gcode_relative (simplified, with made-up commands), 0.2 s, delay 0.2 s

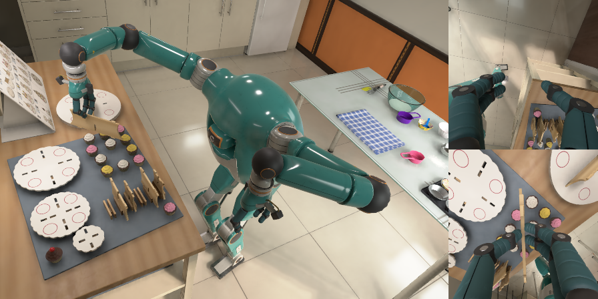R 539 -299 198, -3 -3 -100, -78 -63 4, 1, tips 0 -9 145, 12 8 146, -12 8 147. L 340 377 221, 0 1 -100, 100 0 0, 59, tips 0 39 146, 12 -38 146, -12 -38 146. Base. Camera 789 691 981, -51 -52 -69, -79 59 13

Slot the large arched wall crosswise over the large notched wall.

T1 G91 G1 X-9.3 Y-46.1 Z1.3 A0.2 B0.0 C7.0 S0.0
T2 G91 G1 X0.0 Y0.0 Z0.0 A0.0 B0.0 C0.0 S59.8
